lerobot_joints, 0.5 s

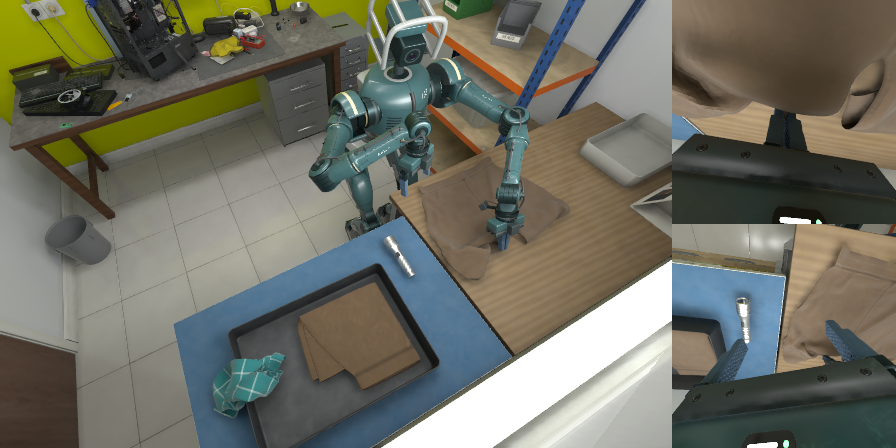R joints 96 40 -62 111 100 -113 52, 408 -156 239, 15 6 -99, -36 93 0, 110. L joints 91 14 -101 60 77 -62 47, 666 75 31, 43 -4 -90, 8 100 -1, 4. Torso joints 285. Base. Camera 905 -645 1021, -50 21 -84, 44 90 -4
{"right_j1.pos": 96.4, "right_j2.pos": 40.5, "right_j3.pos": -61.6, "right_j4.pos": 110.6, "right_j5.pos": 99.5, "right_j6.pos": -112.5, "right_j7.pos": 51.5, "right_grip.pos": 100, "left_j1.pos": 90.8, "left_j2.pos": 13.8, "left_j3.pos": -100.6, "left_j4.pos": 60.5, "left_j5.pos": 77.2, "left_j6.pos": -62.4, "left_j7.pos": 47.4, "left_grip.pos": 3, "t1.pos": 285.4, "forward.pos": 0.0, "left.pos": 0.0, "turn_left.pos": 0.0}

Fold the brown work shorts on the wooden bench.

{"right_j1.pos": 96.6, "right_j2.pos": 40.3, "right_j3.pos": -61.5, "right_j4.pos": 110.4, "right_j5.pos": 99.7, "right_j6.pos": -112.7, "right_j7.pos": 51.6, "right_grip.pos": 100, "left_j1.pos": 90.9, "left_j2.pos": 14.3, "left_j3.pos": -101.8, "left_j4.pos": 58.2, "left_j5.pos": 73.4, "left_j6.pos": -55.7, "left_j7.pos": 48.0, "left_grip.pos": 6, "t1.pos": 283.9, "forward.pos": 0.0, "left.pos": 0.0, "turn_left.pos": 0.0}
